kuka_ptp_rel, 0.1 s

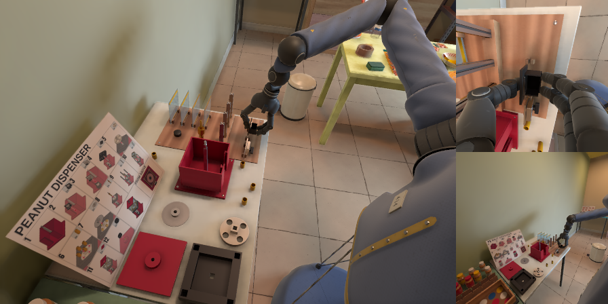R joints 125 59 -124 128 -69 2 -41, 646 -335 63, 20 7 -98, -94 -28 -21, 31, tips 0 -27 176, 15 26 178, -15 26 178. Torso joints 498. Base. Camera 402 451 788, 28 -61 -74, -89 -46 5

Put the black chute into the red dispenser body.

PTP_REL {A1 0.55, A2 -1.85, A3 1.36, A4 0.03, A5 -0.81, A6 1.98, A7 2.06}
GRIP(16.3)
SET_base({forward 0.1, left 0.1, turn_left 0.04})
